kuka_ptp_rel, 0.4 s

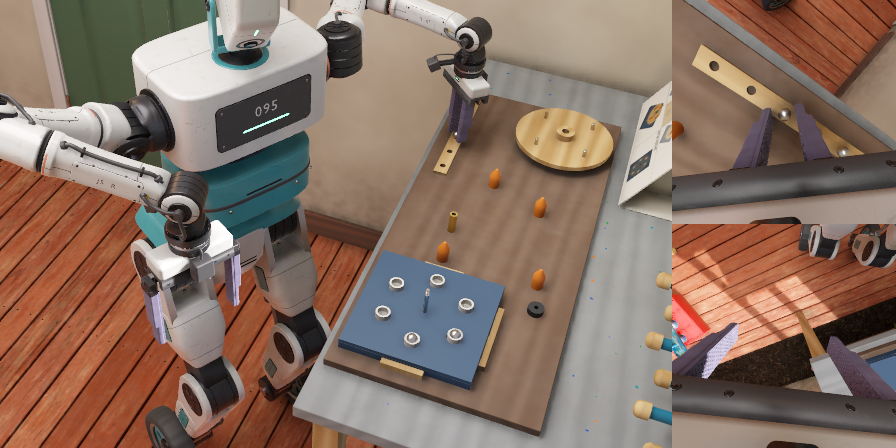R joints -22 128 28 125 120 -72 47, 350 -280 180, 0 0 -100, 0 100 0, 128. L joints 98 139 -101 123 -98 89 -122, 113 558 44, 0 -1 -100, -96 27 0, 32. Torso joints 362. Base. Camera 1240 -733 1312, -56 47 -68, 61 79 4

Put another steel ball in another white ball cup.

L: PTP_REL {A1 -0.05, A2 0.01, A3 -0.07, A4 -0.07, A5 -0.01, A6 -0.11, A7 -0.06}
L: GRIP(10.3)
